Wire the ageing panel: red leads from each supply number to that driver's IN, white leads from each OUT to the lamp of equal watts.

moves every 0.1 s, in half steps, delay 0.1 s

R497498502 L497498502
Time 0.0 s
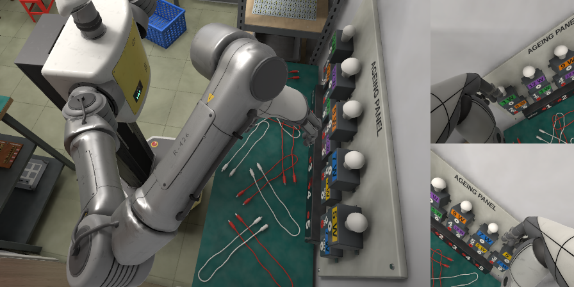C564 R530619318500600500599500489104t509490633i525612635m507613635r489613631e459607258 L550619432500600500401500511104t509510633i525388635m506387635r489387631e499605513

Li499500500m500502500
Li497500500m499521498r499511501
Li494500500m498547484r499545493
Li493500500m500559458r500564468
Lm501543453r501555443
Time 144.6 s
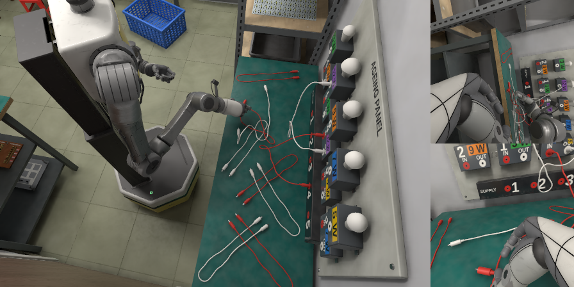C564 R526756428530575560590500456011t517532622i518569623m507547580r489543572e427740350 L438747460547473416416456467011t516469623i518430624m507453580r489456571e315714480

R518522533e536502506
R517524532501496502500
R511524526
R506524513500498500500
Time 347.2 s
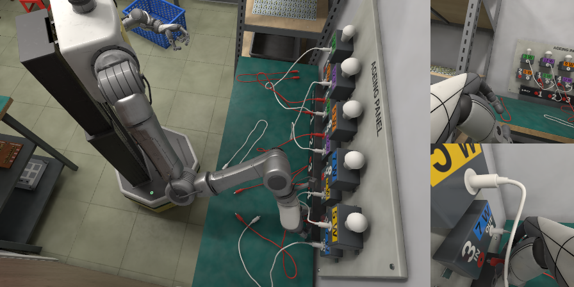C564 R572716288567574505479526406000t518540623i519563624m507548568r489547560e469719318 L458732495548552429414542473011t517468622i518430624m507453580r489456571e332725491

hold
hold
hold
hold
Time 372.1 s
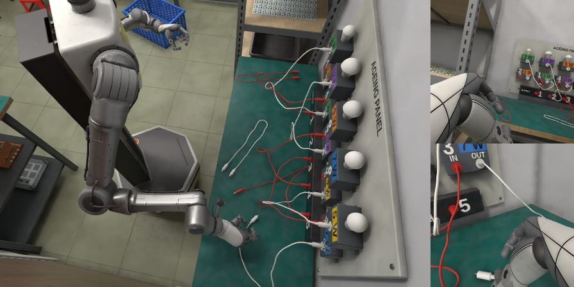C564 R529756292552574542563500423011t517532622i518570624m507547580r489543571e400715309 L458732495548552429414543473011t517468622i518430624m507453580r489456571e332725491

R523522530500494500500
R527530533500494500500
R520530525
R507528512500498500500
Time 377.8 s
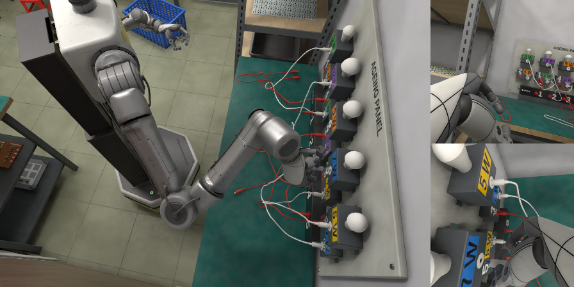C564 R572683320573555539484571431000t518538622i519560624m507548568r489547560e473690294 L458732495548552429414542473011t517468622i518430624m507453580r489456571e332725491

R499498503t502505499
Rt502505498
Rt502506498i501494497
R496496500
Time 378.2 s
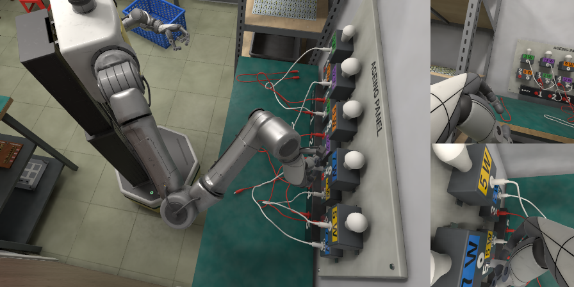C564 R572684320573555539484571431001t518538622i519561624m507548568r489547560e473690294 L458732495548552429414542473011t517468622i518430624m507453580r489456571e332725491

hold
hold
hold
hold
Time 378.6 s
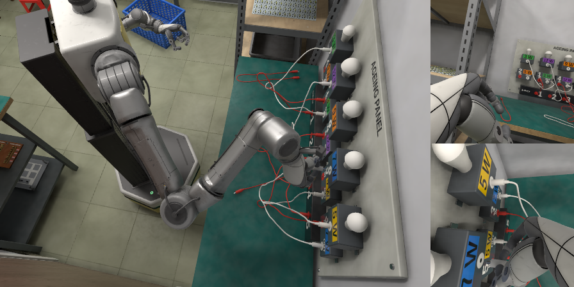C564 R572683320573555539484571431001t518538622i519561624m507548568r489547560e473690294 L458732495548552429414542473011t517468622i518430624m507453580r489456571e332725491

hold
hold
R500496500500502504500
R502496499501504506500
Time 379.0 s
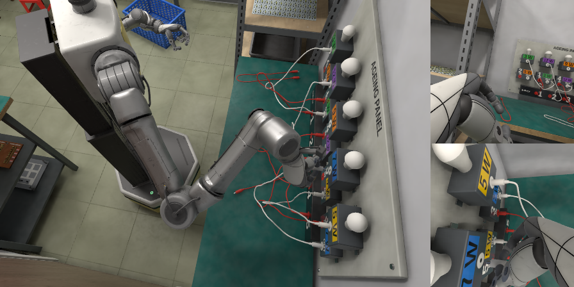C564 R572683320573555539484571431001t518538622i519561624m507548568r489547560e473690294 L458732495548552429414542473011t517468622i518430624m507453580r489456571e332725491

R504496500501504506500
R504498500501504506500
R504496500500504504500
R507496500
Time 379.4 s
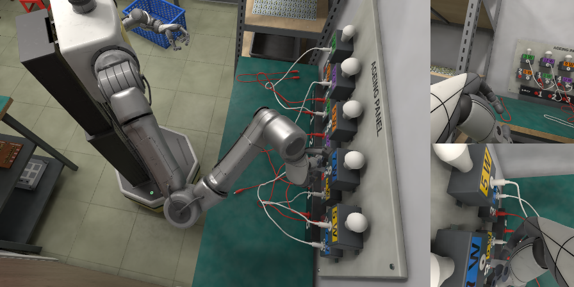C564 R573684320572558538478570432001t518538622i519561624m507548568r489547560e476688294 L458732495548552429414542473011t517468622i518430624m507453580r489456571e332725491

R507496500
R504496500
hold
R500498500t502506498
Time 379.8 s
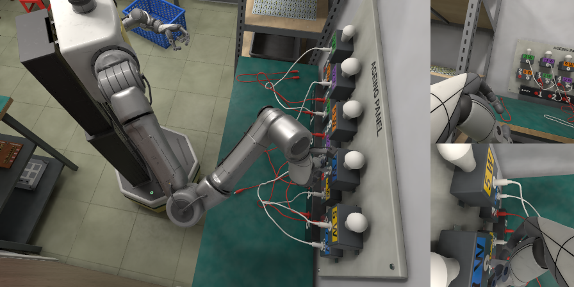C564 R575683319571559537477570433001t518538622i519561624m507548568r489547560e478687295 L458732495548552429414542473011t517468622i518430624m507453580r489456571e332725491

Rt502507498i501492496
Rt502509497i502491495
Rt502510497i502490495
Rt502511496i502489494
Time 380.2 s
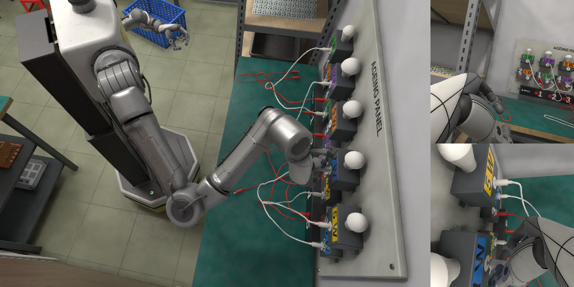C564 R575683319572559537477570433001t518538622i519561624m507548568r489547560e478687295 L458732495548552429414542473011t517468622i518430624m507453580r489456571e332725491

Rt503513496i503487493
Rt504524489i505477485m500500501r500499502
Rt506535481i508468475r500499501
Rt506535480
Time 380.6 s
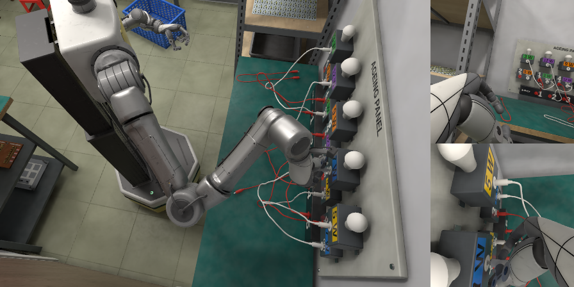C564 R575683319572559537477570433000t518538622i521560623m507548568r489547560e478687295 L458732495548552429414542473011t517468622i518430624m507453580r489456571e332725491

R500498500t506536480i507469475
R504498500t506535480m500500499
R510498496t506535480r500501499
R514500496t506535480
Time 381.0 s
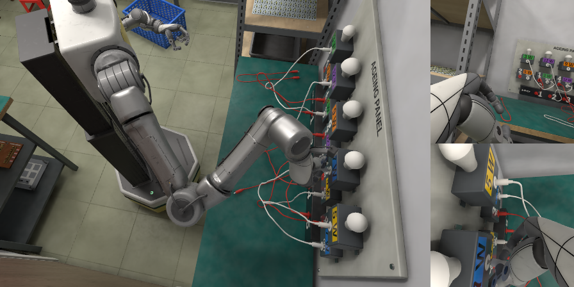C564 R576683319572559537477570432000t518539622i519560623m507548568r489546561e479686295 L458732495548552429414543473011t517468622i518430624m507453580r489456571e332725491

R516502495t506535480
R517502494t506535480e506488499
R518502496t506535480
R517504497t505535480
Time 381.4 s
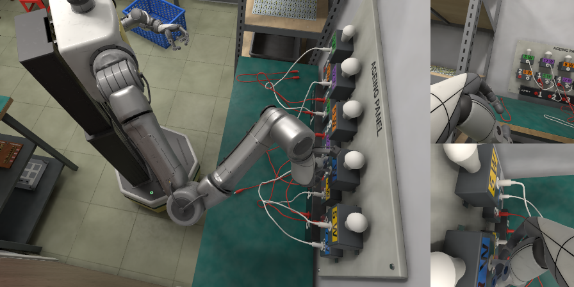C564 R577683319572559537477570432000t518539622i519560623m507548568r489547560e479685295 L457732495548552429414543473011t517468622i518430624m507453580r489456571e332725491

Rt505535480
Rt505535480
Rt505535480
Rt505535480
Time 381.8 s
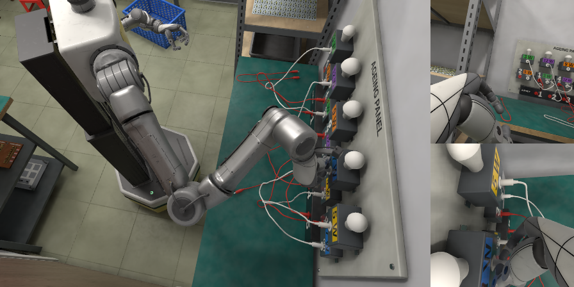C564 R578683319572559537477570432000t518539622i519560623m507548568r489547560e480685295 L458732495548552429414543473011t517468622i518430624m507453580r489456571e332725491

Rt505535480
Rt505535480
Rt505535480
Rt505535480
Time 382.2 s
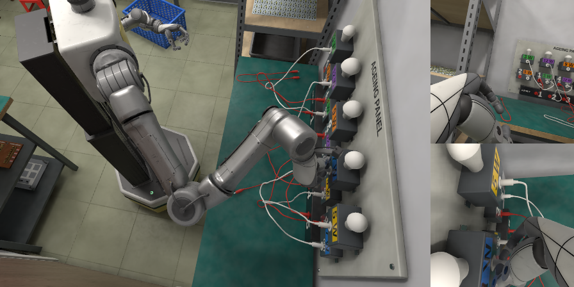C564 R578683319572559537477570432000t518539622i519560623m507548568r489547560e480685295 L458732495548552429414543473011t517468622i518430624m507453580r489456571e332725491

Rt505535480
Rt502519492i504482490
Rt500501500i500499500
R506500499t500499500i500501500
R503500501
R495498503t500499500i500501500
R488496503t500499500i500502500
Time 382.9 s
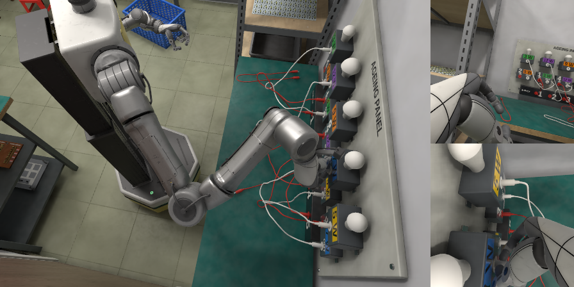C564 R579683318572559537477570433002t517537622i519562623m507548568r489547560e480685295 L458732495548552429414542473011t517468622i518430624m507453580r489456571e332725490

R477490500t499495500i499506500m500500501r500500501
R463482497t499493500i499509500m500499506r500498505
R444476497502498499500t499495500i499506500e463492474
R427472500503494498500t500499500m499500506r500499506e437468452
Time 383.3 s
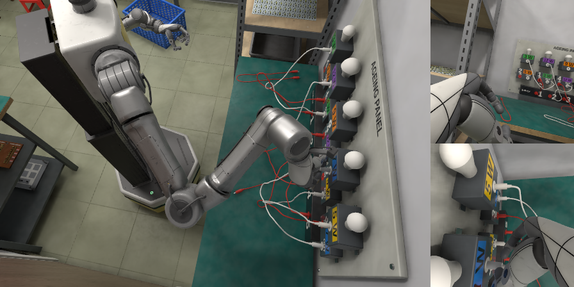C564 R573681318572559537477570433010t517532622i518569623m507547571r489546563e478685294 L458732495548552429414542473011t517468622i518430624m507453580r489456571e332725490

R413472507502492496500m499500506r500499506e425470450
R406476516505490497500m500500506r500499505e419478456
R413498523509486495500m500500502r500499504e421510476
R425528527512482493500m500500502r500499502
